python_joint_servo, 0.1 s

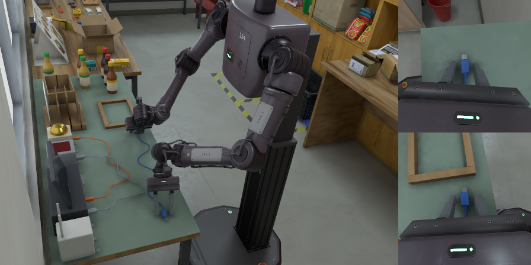R joints 19 30 -63 80 57 -102 -93, 415 -306 18, -4 -62 -79, -100 6 0, 39. L joints 27 19 -76 74 58 -101 -96, 441 203 16, 11 61 -78, 98 -19 0, 38. Torso joints 852. Base. Camera 757 1118 1032, -34 -75 -57, -93 36 9
right.servo_j([0.331, 0.519, -1.095, 1.392, 0.992, -1.781, -1.622])
right.gripper.move(0.039)
left.servo_j([0.470, 0.339, -1.335, 1.286, 1.020, -1.770, -1.676])
left.gripper.move(0.038)
torso.move(0.852)
base.move(0.000, 0.000, 0.000)

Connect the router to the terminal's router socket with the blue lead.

right.servo_j([0.326, 0.515, -1.090, 1.387, 0.991, -1.775, -1.623])
left.servo_j([0.471, 0.340, -1.335, 1.288, 1.020, -1.770, -1.676])
